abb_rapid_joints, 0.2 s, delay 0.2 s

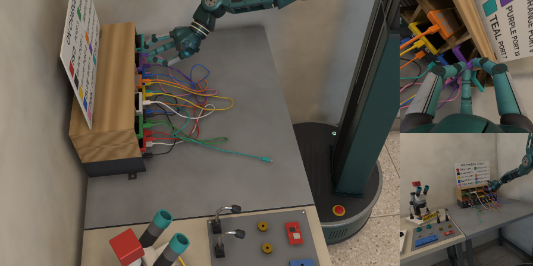R joints 0 7 71 57 -54 0, 590 106 171, 92 21 -34, 36 -81 47, 11, tips 0 -9 152, 20 11 155, -8 5 152. Torso joints 835. Base. Camera 245 1081 1058, 13 -61 -78, -99 -14 -6
MoveAbsJ [-0.2,6.8,70.6,56.8,-54.1,0.0], vmax, fine, tool0;
g_MoveTo 10.7;
Set_thumb [0.0,-9.1,152.1];
Set_index [19.7,11.4,155.0];
Set_middle [-7.9,4.6,152.4];
Set_torso [834.9];
Set_base [0.0,0.0,0.0];

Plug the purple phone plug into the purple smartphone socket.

MoveAbsJ [-0.3,8.0,68.8,57.1,-54.2,-0.8], vmax, fine, tool0;
g_MoveTo 0.5;
Set_thumb [0.0,-1.6,147.9];
Set_index [15.3,9.0,153.5];
Set_middle [0.2,-0.5,147.6];
